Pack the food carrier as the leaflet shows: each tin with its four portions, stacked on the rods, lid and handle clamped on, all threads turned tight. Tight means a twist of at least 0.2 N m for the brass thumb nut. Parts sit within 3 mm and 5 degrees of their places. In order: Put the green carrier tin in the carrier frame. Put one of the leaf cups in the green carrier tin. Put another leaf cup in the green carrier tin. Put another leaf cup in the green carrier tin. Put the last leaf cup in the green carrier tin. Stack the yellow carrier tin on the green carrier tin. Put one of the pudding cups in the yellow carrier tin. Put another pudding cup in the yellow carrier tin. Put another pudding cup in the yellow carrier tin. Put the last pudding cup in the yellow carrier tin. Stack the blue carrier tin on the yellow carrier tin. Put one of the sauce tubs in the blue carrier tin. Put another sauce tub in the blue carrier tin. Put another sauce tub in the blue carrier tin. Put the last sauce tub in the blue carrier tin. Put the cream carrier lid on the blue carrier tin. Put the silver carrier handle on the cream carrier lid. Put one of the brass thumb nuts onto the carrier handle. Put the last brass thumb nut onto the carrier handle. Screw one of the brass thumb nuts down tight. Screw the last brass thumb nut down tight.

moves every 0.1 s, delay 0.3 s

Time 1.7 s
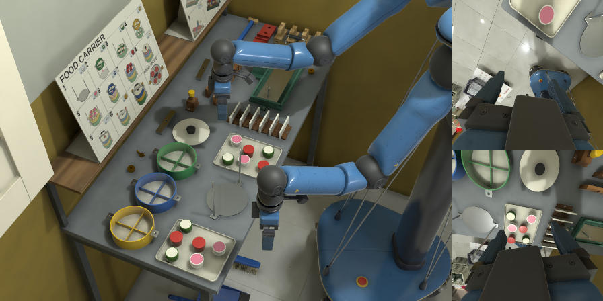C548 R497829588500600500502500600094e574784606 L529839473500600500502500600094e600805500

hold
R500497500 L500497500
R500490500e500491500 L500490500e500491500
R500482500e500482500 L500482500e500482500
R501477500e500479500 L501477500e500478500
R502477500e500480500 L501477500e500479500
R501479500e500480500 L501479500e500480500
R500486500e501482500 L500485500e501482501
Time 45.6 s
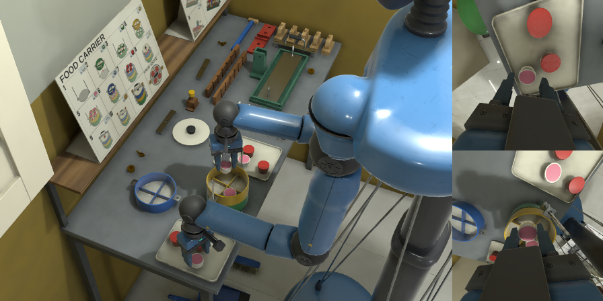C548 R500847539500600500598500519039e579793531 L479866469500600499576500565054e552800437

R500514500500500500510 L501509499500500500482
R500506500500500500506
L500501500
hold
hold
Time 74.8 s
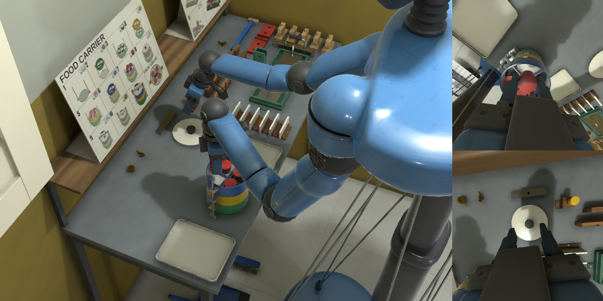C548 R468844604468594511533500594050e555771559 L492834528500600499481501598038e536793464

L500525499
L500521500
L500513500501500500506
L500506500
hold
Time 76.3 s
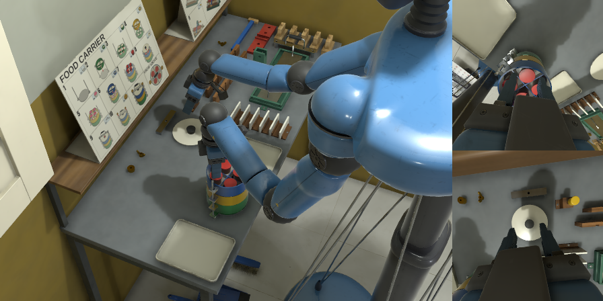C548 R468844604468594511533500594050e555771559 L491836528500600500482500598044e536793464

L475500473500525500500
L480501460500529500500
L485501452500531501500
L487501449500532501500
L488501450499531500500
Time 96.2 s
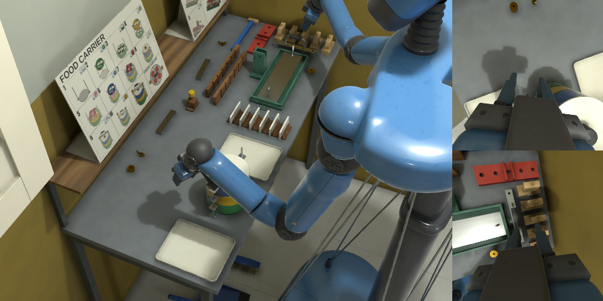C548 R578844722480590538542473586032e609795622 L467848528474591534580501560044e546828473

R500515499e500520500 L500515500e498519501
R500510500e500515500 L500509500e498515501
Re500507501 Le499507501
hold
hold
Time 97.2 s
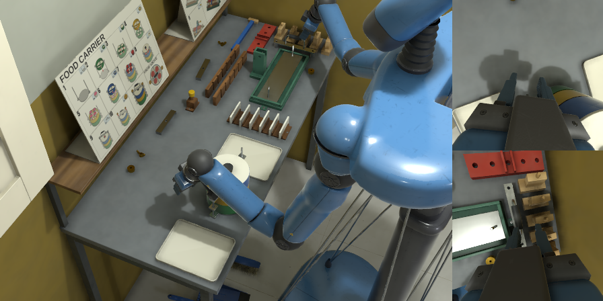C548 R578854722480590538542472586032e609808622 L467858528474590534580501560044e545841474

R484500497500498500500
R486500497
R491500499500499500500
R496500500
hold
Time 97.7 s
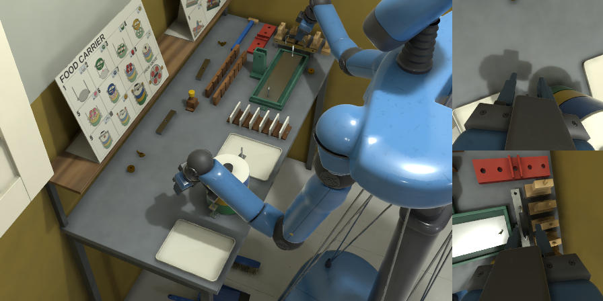C548 R572855721479590538540473587032e606808622 L467858528474591534580501560044e545841474

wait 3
R501499500
hold
R501500500
hold
hold
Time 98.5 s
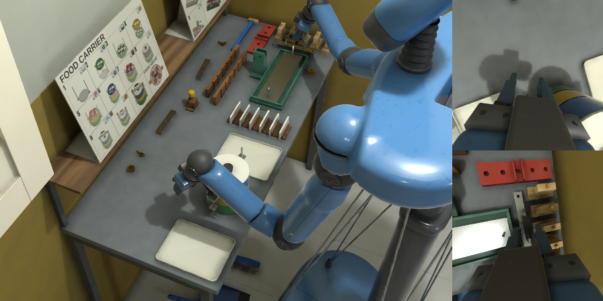C548 R571855721479590538539473588032e605807622 L467858528474591534580501560044e545841474

R499503501
R498507503
R497511504
R497513505
R497512505
R498508504500500500468
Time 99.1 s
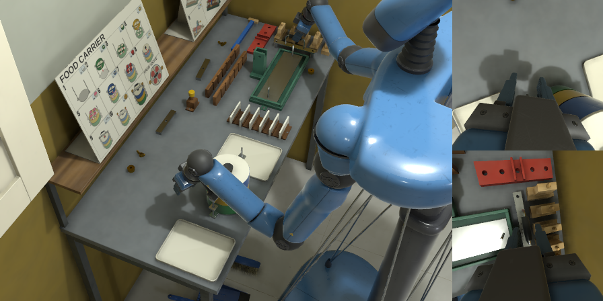C548 R570857722479590538539473588032e605806623 L467858528474591534580501560044e545841474

hold
hold
hold
hold
hold
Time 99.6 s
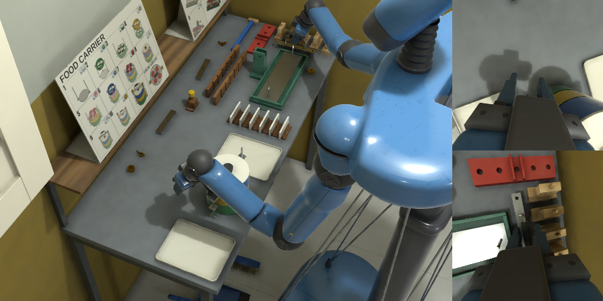C548 R569862723479590537539473588023e604802625 L467858528474591534580501560044e545841474

hold
R501497499
R502493497
R503487495
R503484493
R503486494
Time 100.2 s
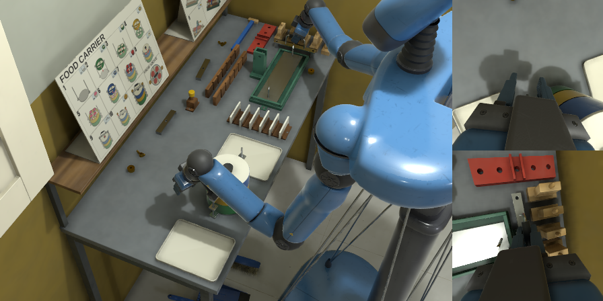C548 R569861723479590537539473588016e604803625 L467858528474591534580501560044e545841474

R502491496
R501495499
hold
hold
hold
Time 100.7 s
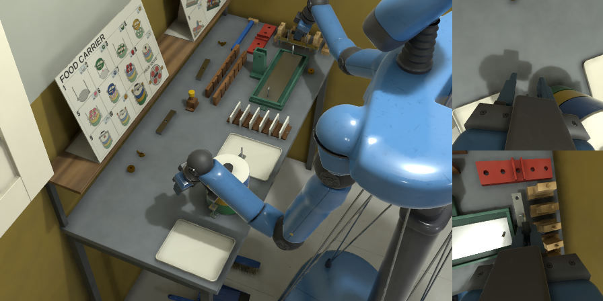C548 R571855720479590537539473588016e605807622 L467858528474591534580501560044e545841474

R500498499
R500495499e500497500 L500497499e500497500
R500491499e500491500 L500492499e500492500
R500485500e500485500 L500485500e500486500
R500480500e500481500 L501480500e500482500
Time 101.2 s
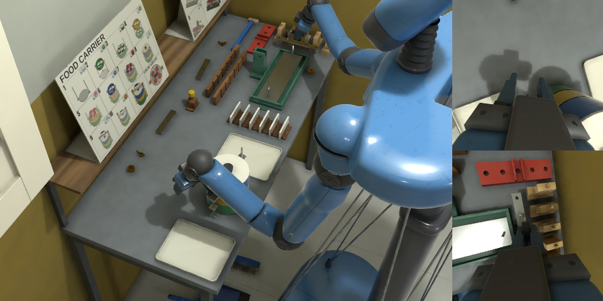C548 R571855721479590537539473588016e605807622 L467858528474591534580501560044e545841474

R500475499e500479500 L501476499e499480501
R501474499e500479500 L500475499e498479501
R501476499e500479500 L500477500e499479501
R500478500e500479500 L500479500e500480500
R500479500e500479500 L500480500e500480500
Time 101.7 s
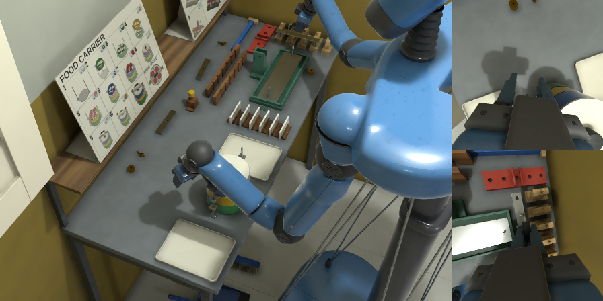C548 R571844721479590537539473588016e605799622 L467848528474591534580501560044e545833474

R500479500e500479500 L500479500e500480500
R500478499e500480500 L500479499e500480500
R500480499e500480500 L500481499e501480500
R500479499e500479500 L500480500e500480500
R500478499e500479500 L501479500e500480500
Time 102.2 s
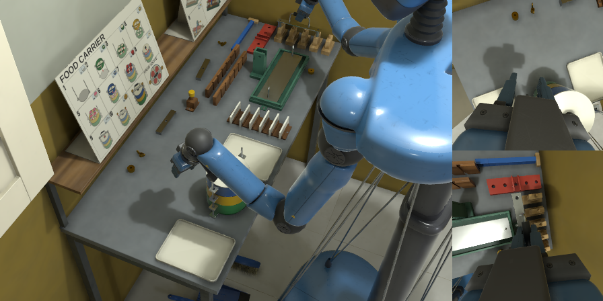C548 R571832721479590537539473588016e605787622 L467836528474591534580501560044e544821474

R500478500e500479500 L500479499e500480500
R501479500e500480500 L500480499e500480500
R501480500e500480500 L500481500e500480500
R500479499e500480500 L501480500e500480500
R500480499e500480500 L501481499e501480500
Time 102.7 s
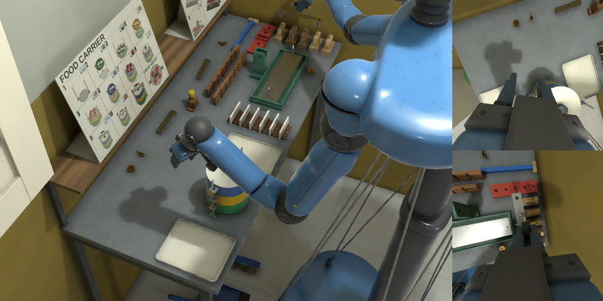C548 R571821721479590537539473588016e605776622 L467824528474591534580501560044e544809474

R500485499e500480500 L500485499e502480499
R500491499e500486500 L500491500e502486499
R500496500
hold
hold
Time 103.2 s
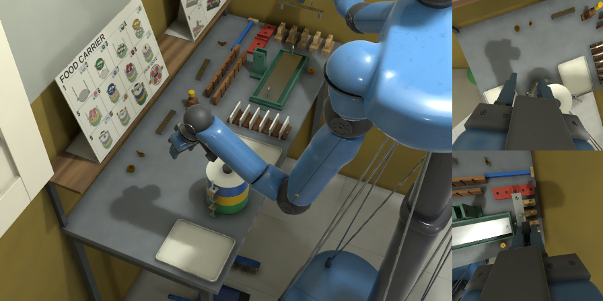C548 R571811721479590537539473588016e605764622 L467815528474590534580501560044e545798474

hold
L500499499
B500501500
B498509500
B496523500
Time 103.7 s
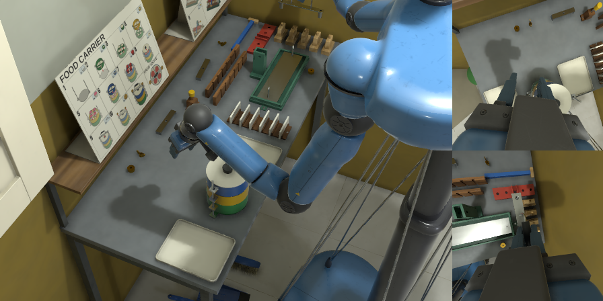C548 R571811721479590537539473588016e605763622 L467815528474591534580501560044e545797474

B494535501
B492542502
B492543502
B493539501
R502500501 B494529500
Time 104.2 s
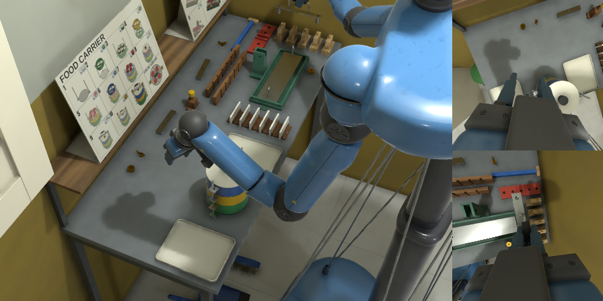C548 R566812712479591537539474588016e602763614 L463814518474591533580501560044e541797465

B497516500
hold
hold
hold
hold
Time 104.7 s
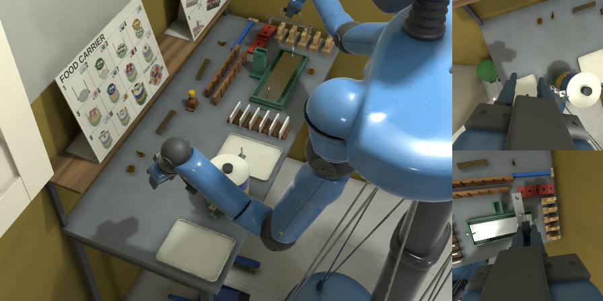C548 R558810693479590538539472588016e594763596 L455815500474590534580500560044e534797448

hold
hold
hold
hold
hold
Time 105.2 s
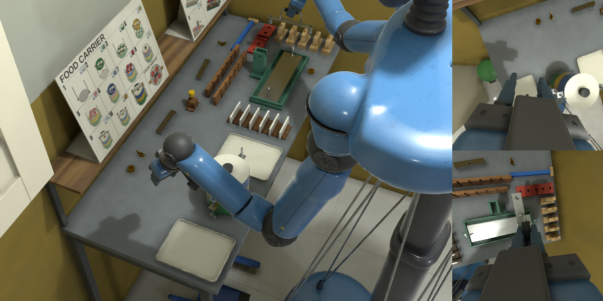C548 R558811695479590537539473588016e594763597 L456815502474591533580501560044e534797448

hold
R498499494500499500500 L499501500498503499488
R494497484500497500500 L497502500496508497500
R489498472500494500500 L494503502493514495500
R486499463500491500500 L492505505490520494500
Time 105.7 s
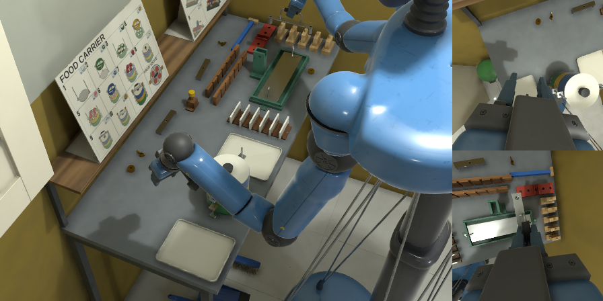C548 R559811696479590537539473588016e594763597 L456815502474591533580501560044e534797448

R483501456500489500500 L490506507486525494500
R481502451500487500500 L489506507484527495500
R480502448500487500500 L488505506483527497500
R480501447500487500500 L488505506483527499500
R480500446499487500500 L487505505483528501500
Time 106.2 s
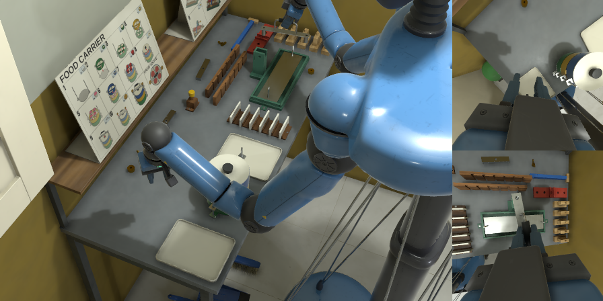C548 R551811676473590534525472593016e594775585 L451818505494598520596501527032e522792455

R480500446499486500500 L485505505484528503500
R480500447500486500500 L484504506484528504500
R480501447500487500500 L483504506484527506500
R480501447499487500500 L482504507485527508500
R481501447499487500500 L482504508486528510500
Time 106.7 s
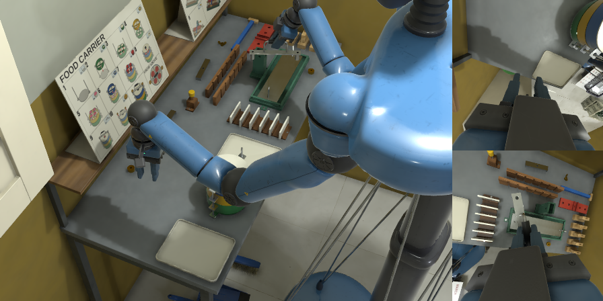C548 R541812647466590526500472596016e594788567 L444821508497599489596501473032e510782468

R481500446499487500500 L482504509487528512500
R481500446500487501500 L482504509488528513500
R480500446500487501500 L481503509490528514500
R480500446499486500500 L482503510492526514500
R480500447499486500500 L486503509494522512500
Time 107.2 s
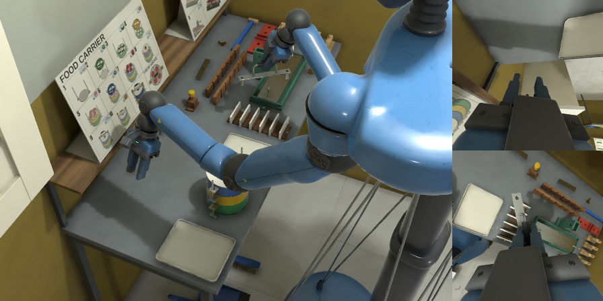C548 R530812617461590517477473593016e596794552 L433823513469590470569500428032e510778476

R480501447500487500500 L490503507496516509500
R481501446500487500500 L494505504499509506500
R481500446499487500500 L497506501
R481500447499487500500 L500504500
R481500447500487501500 L500501500
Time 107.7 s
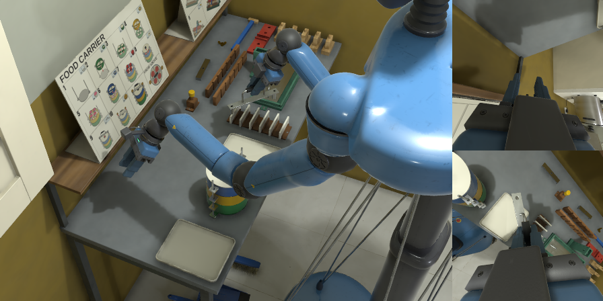C548 R520813588458590507454472585016e599798540 L425825517441577477535499406032e517783475

R481501447499487501500
R481500447499486500500
R481500447500486500500
R481500447500487500500
R483500453499489500500
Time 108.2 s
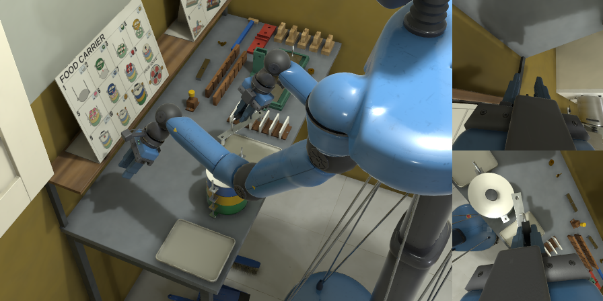C548 R511813561457590497437473573016e600798534 L425827517440577478534500406032e517784474

R486501461499491500500
R491504474499494500500
R496506487500496500500
R498504496
hold
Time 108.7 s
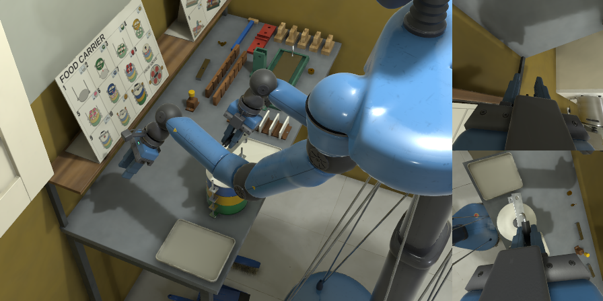C548 R501814533460591487421473556016e595798530 L425827517440577478534500406032e517784474

hold
hold
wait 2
R500499499
R500499498 L500499499
R500499499
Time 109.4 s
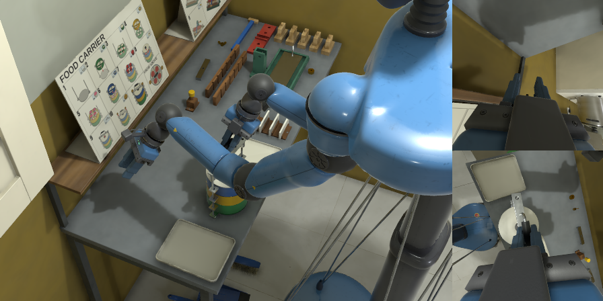C548 R500816531460591486420473554016e595798529 L425827517440577478534500406032e517784474

hold
hold
R500500499
R500500499499500501500
R500500499
R500501499
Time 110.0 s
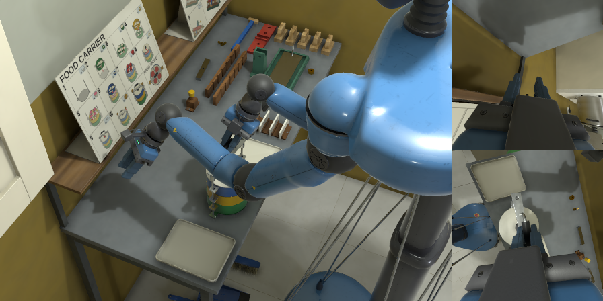C548 R500816530460591486420473554016e595798529 L425827517440577478534500406032e517784474

R500503499
R501506500
R501510500
R500513500
R500515500
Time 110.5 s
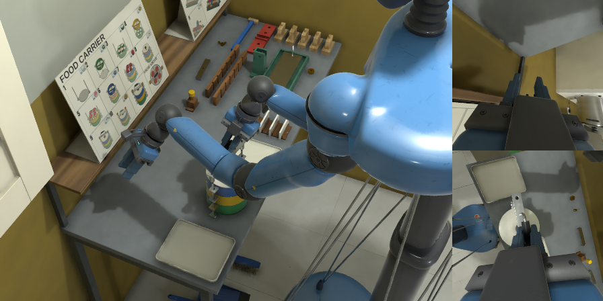C548 R500817530459590485420473554016e595798529 L425827517440577478534500406032e517784474

R501515500
R501513500
R500511500500500500514
R500507500
hold
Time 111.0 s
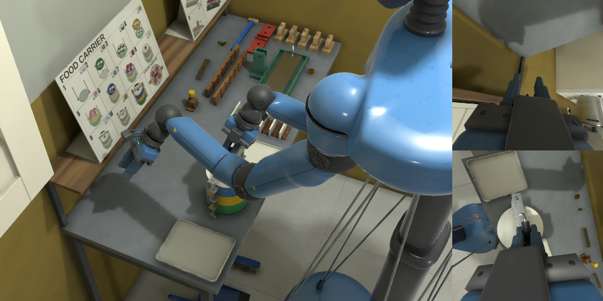C548 R500825530459590485420473554016e598798529 L425827517440577478534500406032e517784474

hold
R501499500
R503494501
R506489502500501500508
R510486506500502499500
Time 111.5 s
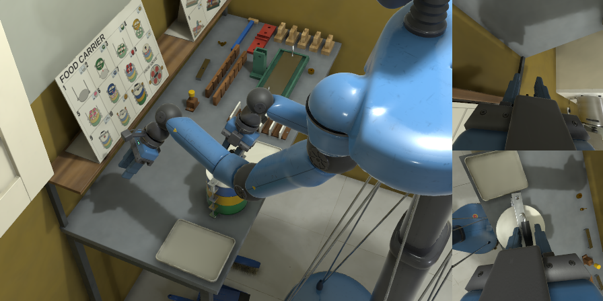C548 R500828530459590485420473554030e599799529 L425827517440577478534500406032e517784474

R513486513500503499500
R517493523500508497500
R521500533501512495500
R524504541501515494500
R527505545500517493500
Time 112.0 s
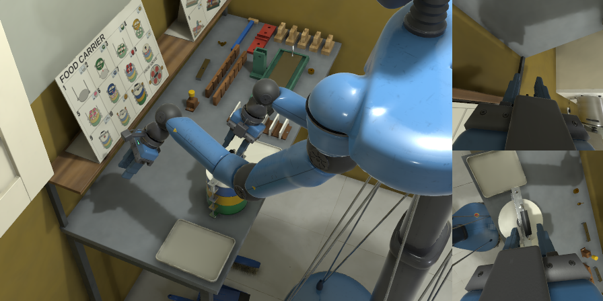C548 R505822535460591487423474558038e601799529 L425827517440577478534500406032e517784474

R528506547500518493500
R528506548500518493500
R529506548500517493500
R529506547499517493500
R529506547498518493500
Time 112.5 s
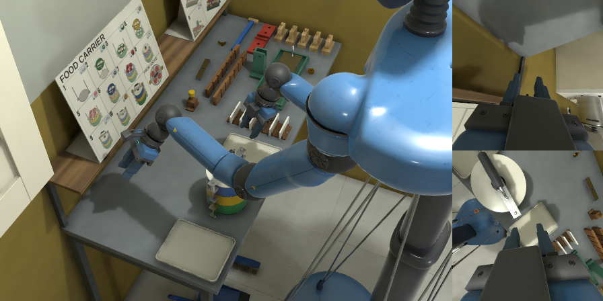C548 R517824556468595497439481577038e605799531 L425827517440577478534500406032e517784474

R529506547498518493500
R528506547498518493500
R528506547498518494500
R529506546497518494500
R528505544497517494500
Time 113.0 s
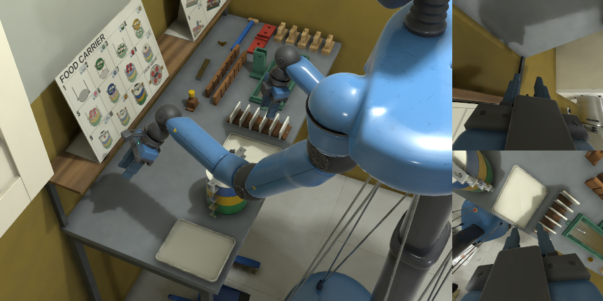C548 R533827583480598503466491594038e604799535 L425827517440577478534500406032e517784474

R524504540497515495500
R519504532497512496500
R512506520499508497500
R506507509500504498500
R502504503
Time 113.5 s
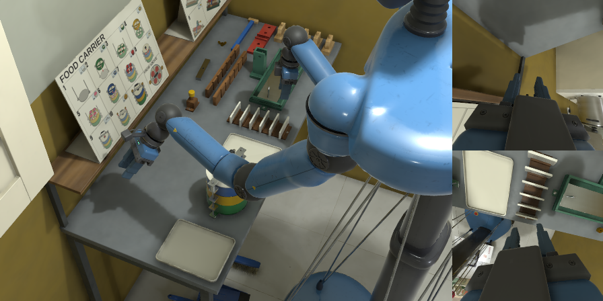C548 R549831609492600500500500600038e599796546 L425827517440577478534500406032e517784474

R501501501
hold
hold
hold
B501495500
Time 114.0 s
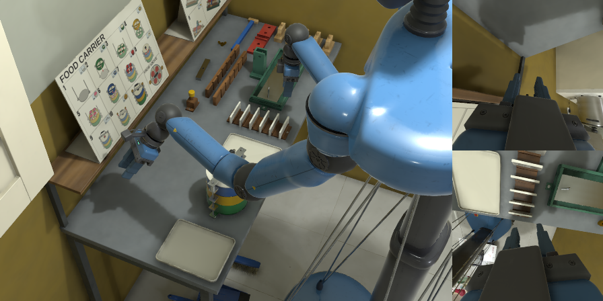C548 R552833613495600500505500600038e599796550 L425827517440577478534500406032e517784474

B503486500
B504476501
B506466501
L503499505 B508458500
R502502504 B509451500
B510445500
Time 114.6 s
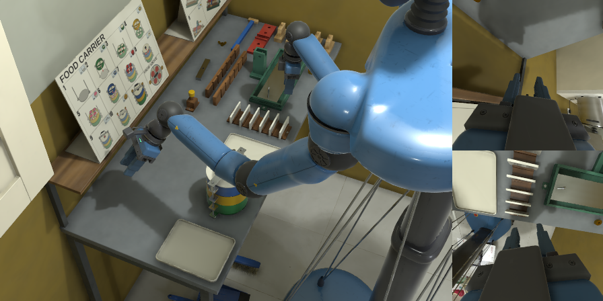C548 R553833616495600501505500600038e601796555 L426827520440577479534501406032e520784479

B511442500
B511440501
B511439501
B511440500
B510443500
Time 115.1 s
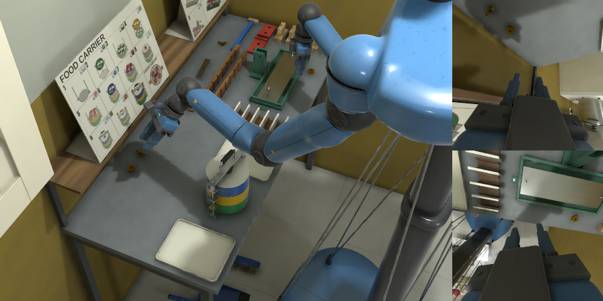C548 R565833645495600500505500600038e612796581 L439827549440577478534500406032e531784505

B509448500
B508454500
B507461501
B506469501
B504479500
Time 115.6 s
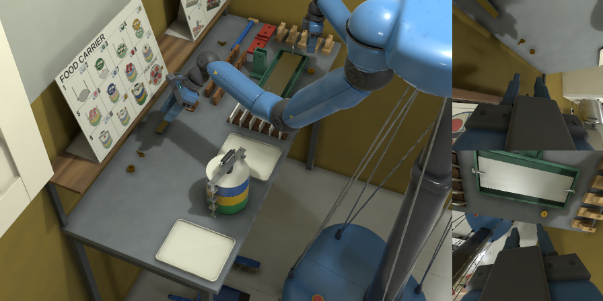C548 R578834675495600500505500600038e625796611 L452827579440577478534500406032e544784535

B502489500
hold
hold
hold
hold
